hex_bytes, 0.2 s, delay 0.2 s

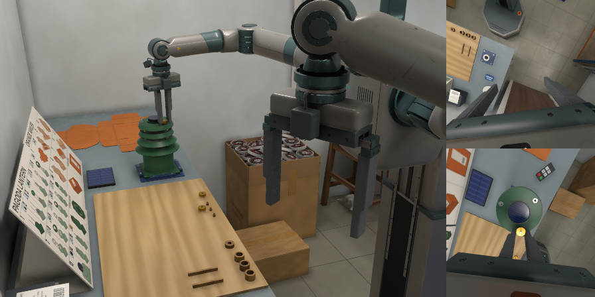R -228 540 1633, 0 100 0, 83 0 56, 24. L 121 332 577, 0 100 0, 75 0 -66, 128. Base. Camera 770, -1 38 93, 100 2 0

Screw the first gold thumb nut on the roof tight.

8067F38028057F1987FFF800800800800800800000800800800
